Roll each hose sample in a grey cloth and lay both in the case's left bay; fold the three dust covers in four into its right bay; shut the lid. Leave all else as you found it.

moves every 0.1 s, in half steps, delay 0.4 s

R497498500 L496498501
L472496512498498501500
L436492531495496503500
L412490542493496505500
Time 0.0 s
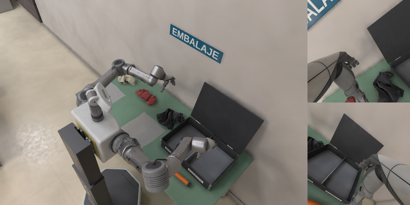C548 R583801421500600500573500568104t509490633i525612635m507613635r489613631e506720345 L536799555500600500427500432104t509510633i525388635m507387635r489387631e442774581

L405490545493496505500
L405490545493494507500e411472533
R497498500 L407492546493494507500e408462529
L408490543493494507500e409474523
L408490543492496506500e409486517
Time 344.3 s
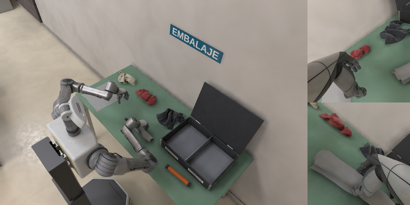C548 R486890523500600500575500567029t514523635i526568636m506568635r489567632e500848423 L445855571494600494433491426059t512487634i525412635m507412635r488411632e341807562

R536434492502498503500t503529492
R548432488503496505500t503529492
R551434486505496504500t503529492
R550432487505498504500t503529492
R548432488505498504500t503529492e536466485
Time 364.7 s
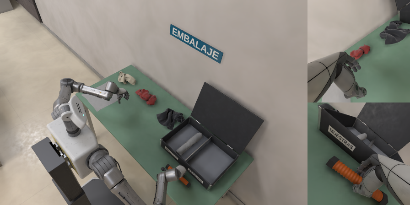C548 R554896424499600500568501574026t515529634i525571635m507571635r489571631e506823326 L445855571494600494433491426059t512487634i525412635m507412635r488411632e341806563

R497468500t501520494
R497462500t501520494
R497460502t501520494
R482456515500502500500t501520494
R466454529500506500500t501520494
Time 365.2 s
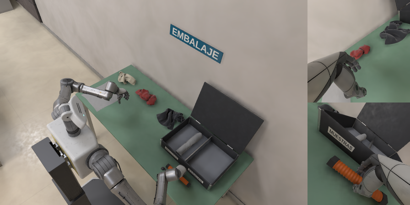C548 R554892424499600500568501574026t515529634i524571635m507571635r489571631e507820325 L445855571494600494433491426059t512487634i525412635m507412635r488411632e341806563

R458454534500506500500t501520494e512506516
R458452537500504500500t501520494r500496499e514506520
R458452537500504500500t500520494e516508523
R458454534500506500500t500520494e517512527
R459454536500506500500t500520494e518514532
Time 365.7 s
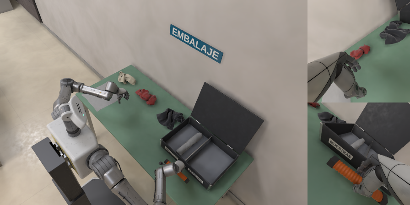C548 R548881430500600500570500572026t515529634i524571635m507571635r489571631e509818326 L445855571494600494433491426059t512487634i525412635m507412635r488411632e341806563

R463456534500504500500t500520494
R475472520t500520494
R489490505500500500500t500520494
Rt500520494
Rt500520494
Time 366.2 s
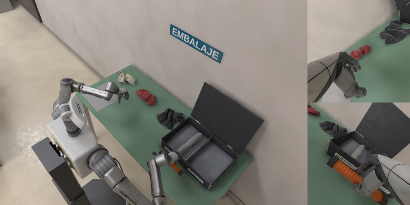C548 R537869440500600500573500568026t515529634i524571635m507571635r488571631e513821333 L445855571494600494433491426059t512487634i525412635m507412635r488411632e341806563

Rt500520494
Rt500520494
Rt500520494i500489497 B500502500
Rt500520494 B500506500
Rt499520494 B499513500
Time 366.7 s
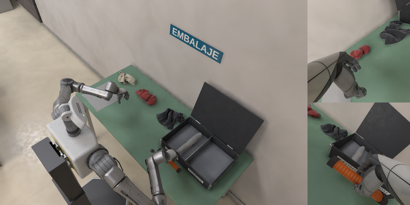C548 R536868440500600500573500568026t515529634i524571635m507571635r488571631e513821334 L445855571494600494433491426059t512487634i525412635m507412635r488411632e341806563

Rt499520494 B498520500
Rt499520494 B498528500
Rt499520494 B498534500
Rt499520494 B498540500
Rt499520494 B498545500
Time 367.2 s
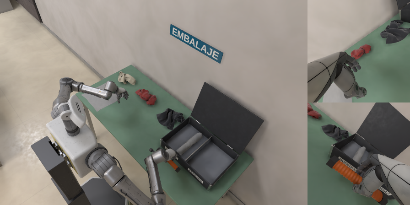C548 R533868444500600500573500568026t515529634i525571635m507571635r488571631e509821337 L442855574494600494433491426059t512487634i525412635m507412635r488411632e337806566

Rt499520494 B497551500
Rt499520494 B496555500
R496496501t499520494 B496560500
Rt499520494r501495498 B496563500
Rt499520494 B496566500
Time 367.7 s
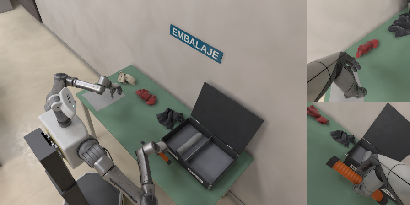C548 R516868460500600500573500568026t515529634i525571635m507571635r488571631e493821353 L425855590494600494433491426059t512487634i525412635m507411635r488411632e321806582

Rt499520494 B496569500
Rt499520494r500496499 B496570500
Rt499520494i498489497 B496571500
Rt499520494 B496571500
Rt499520494 B496571500
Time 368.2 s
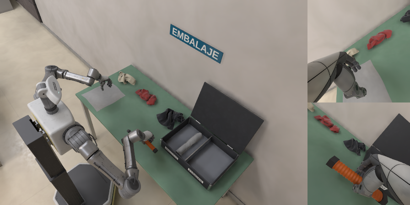C548 R490868484500600500573500568026t515529634i525571635m507571635r489571631e467821378 L399855615494600494433491426059t512487634i525412635m507412635r488411632e295806607

Rt499520494 B496570500
Rt499520494 B496568500
Rt499520494 B496565500
Rt499520494 B496561500
Rt499520494 B496558500
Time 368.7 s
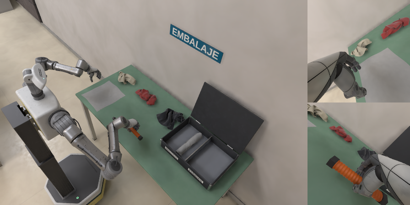C548 R462868512500600500573500568026t515529634i525571635m507571635r489571631e439821405 L370855642494600494433491427059t512487634i525412635m507412635r488411632e267806634

Rt499520494 B497553500
Rt499520494 B497548500
Rt499520494 B497544500
Rt499520494 B498538500
Rt499519494 B498531500
